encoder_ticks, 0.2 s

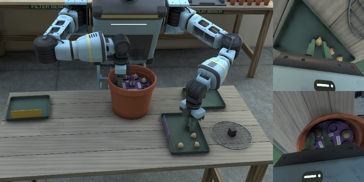R joints 113 25 -86 121 -93 95 12, 383 -57 916, 2 -1 -100, -99 11 -2, 28. L joints 108 43 -99 92 -98 74 -10, 533 250 780, 0 0 -100, 87 50 0, 23. Torso joints 395. Base. Camera 1642 -188 1780, -81 13 -58, 13 99 5
3337,2328,1071,3419,987,3123,2182,28,3274,2543,918,3098,932,2891,1939,23,395,0,0,2048

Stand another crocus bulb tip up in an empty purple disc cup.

3341,2327,1076,3419,993,3126,2183,37,3278,2544,920,3102,934,2896,1945,20,395,0,0,2048
